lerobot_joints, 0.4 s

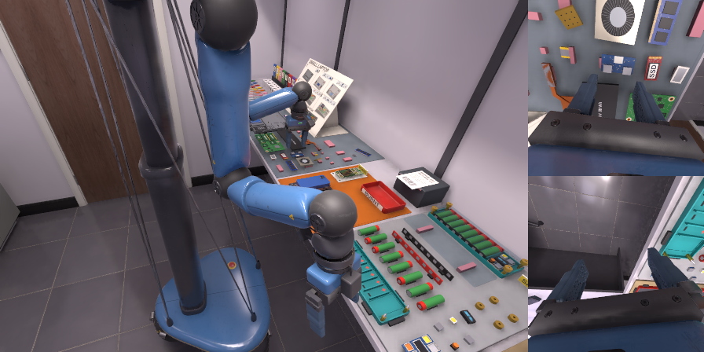R joints 63 -6 124 0 -103 0, 241 -532 88, 12 -23 -97, 89 46 0, 94. L joints -6 -6 118 -1 -112 97, 387 183 49, 0 1 -100, -100 -2 0, 56. Torso joints 820. Base. Camera 33 -763 602, 18 79 -59, 98 -21 3
{"right_j1.pos": 63.1, "right_j2.pos": -5.8, "right_j3.pos": 123.9, "right_j4.pos": 0.1, "right_j5.pos": -103.3, "right_j6.pos": -0.2, "right_grip.pos": 100, "left_j1.pos": -6.4, "left_j2.pos": -5.8, "left_j3.pos": 117.8, "left_j4.pos": -0.5, "left_j5.pos": -112.0, "left_j6.pos": 97.2, "left_grip.pos": 59, "t1.pos": 820.3, "forward.pos": 0.0, "left.pos": 0.0, "turn_left.pos": 0.0}

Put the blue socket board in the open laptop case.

{"right_j1.pos": 63.1, "right_j2.pos": -5.8, "right_j3.pos": 123.9, "right_j4.pos": 0.1, "right_j5.pos": -103.3, "right_j6.pos": -0.2, "right_grip.pos": 100, "left_j1.pos": -9.9, "left_j2.pos": -5.4, "left_j3.pos": 116.4, "left_j4.pos": 0.2, "left_j5.pos": -110.8, "left_j6.pos": 104.5, "left_grip.pos": 59, "t1.pos": 820.4, "forward.pos": 0.1, "left.pos": -0.1, "turn_left.pos": 0.0}
